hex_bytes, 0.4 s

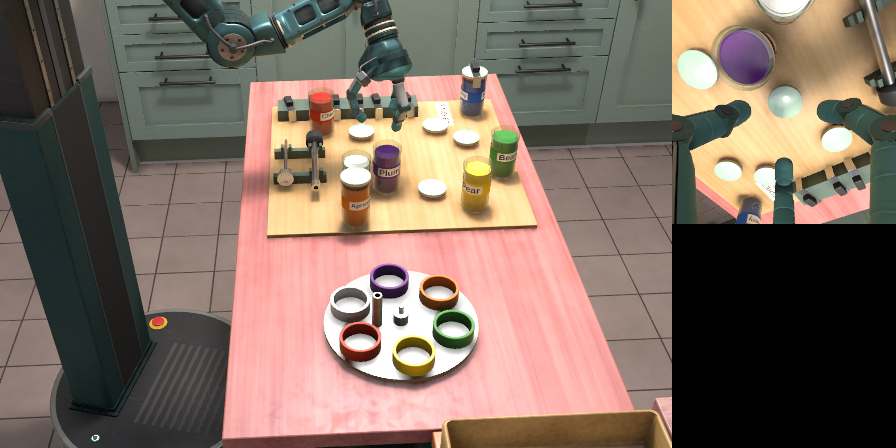R 79 827 1404, -1 100 -1, -52 0 85, 66, tips 0 -41 152, 36 21 152, -36 21 152. Base. Camera 962, -1 61 79, 100 2 0

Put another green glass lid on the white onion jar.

76E878AD68108017808DE800800800800800800800800800800800800
